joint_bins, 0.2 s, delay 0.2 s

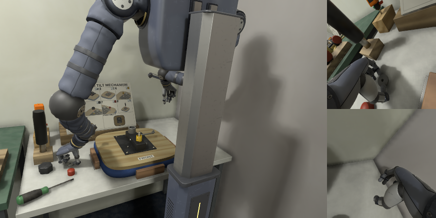R joints 20 19 -34 91 -10 -94 84, 531 -245 221, 0 0 -100, 57 -82 0, 41, tips 15 19 124, 24 75 125, 6 75 125, -10 40 66, -22 39 59. L joints -9 29 -29 75 -22 -53 103, 341 371 1, 0 -1 -100, -60 -80 0, 19, tips 17 -21 107, 18 -64 109, 6 -45 65, -10 -41 58, -22 -41 53. Torso joints 926. Base. Camera -580 408 589, 82 -47 -31, -47 -88 8

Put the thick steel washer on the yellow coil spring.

128 128 128 128 128 128 128 107 128 128 128 128 128 128 128 128 128 128 128 128 128 128 128 121 134 130 152 133 115 120 10 128 128 128 128 128 128 128 128 128 128 128 128 128 128 128 128 128 128 128
